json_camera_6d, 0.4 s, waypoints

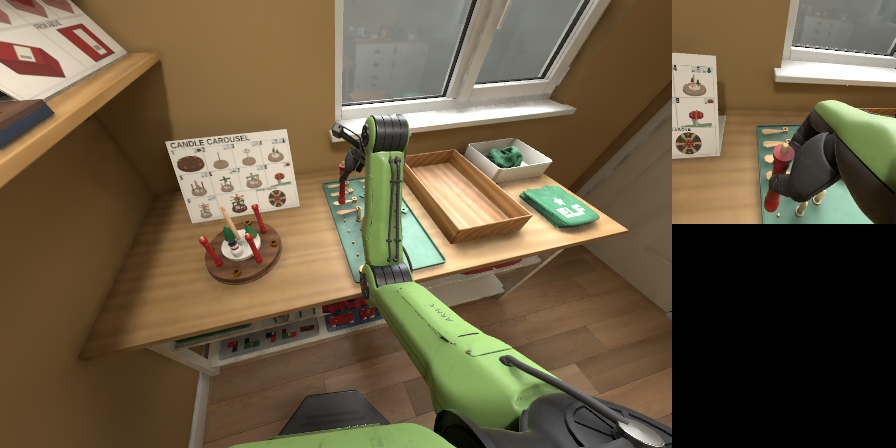R 22 -134 615, -39 55 73, 22 -72 66, 4, tips 16 33 124, 16 59 126, 7 44 66, -10 42 59. Base. Camera 642, 0 -68 -73
{"arm": {"position": [0.022, -0.134, 0.615], "rotation": [-0.893, -0.421, -0.159, 0.221, -0.719, 0.659], "gripper": 0.004, "thumb": [0.016, 0.033, 0.124], "index": [0.016, 0.059, 0.126], "middle": [0.007, 0.044, 0.066], "ring": [-0.010, 0.042, 0.059]}, "base": [0.000, 0.000, 0.000]}

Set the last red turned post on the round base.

{"arm": {"position": [0.021, -0.133, 0.615], "rotation": [-0.893, -0.421, -0.161, 0.222, -0.721, 0.656], "gripper": 0.000, "thumb": [0.017, 0.040, 0.122], "index": [0.017, 0.052, 0.124], "middle": [0.007, 0.044, 0.066], "ring": [-0.010, 0.042, 0.059]}, "base": [0.043, 0.005, 0.233]}
